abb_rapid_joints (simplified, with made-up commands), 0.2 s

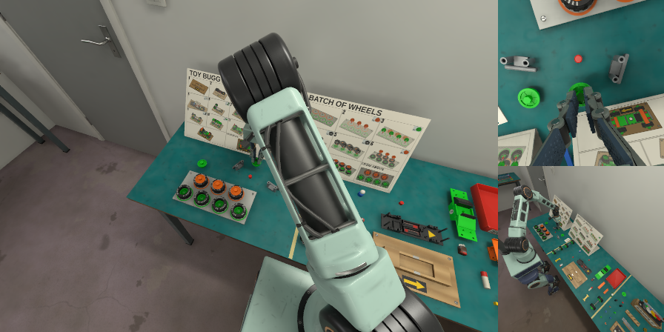R joints -52 56 -25 89 33 42 10, 485 313 72, 0 1 -100, -2 100 1, 12. Torso joints 403. Base. Camera -12 160 768, 53 20 -82, 35 -94 0
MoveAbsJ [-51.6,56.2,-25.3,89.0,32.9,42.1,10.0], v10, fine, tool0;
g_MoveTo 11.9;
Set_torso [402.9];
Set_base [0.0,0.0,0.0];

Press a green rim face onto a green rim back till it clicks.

MoveAbsJ [-56.2,53.3,-26.5,90.5,31.7,43.9,14.3], v300, fine, tool0;
g_MoveTo 7.1;
Set_base [0.0,-0.1,0.0];
